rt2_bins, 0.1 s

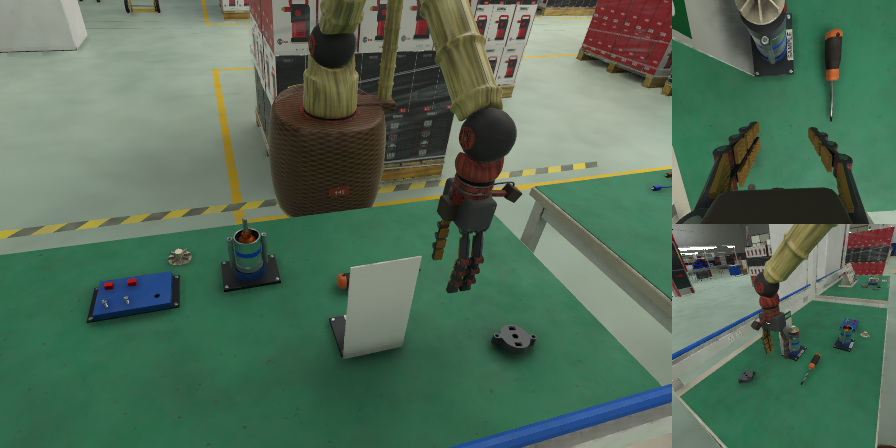R 695 100 129, -1 -1 -100, -100 -4 1, 78. Base. Camera 1233 -266 677, -77 20 -60, 22 98 4

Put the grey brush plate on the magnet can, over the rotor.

0 140 141 123 128 128 128 104 128 128 128
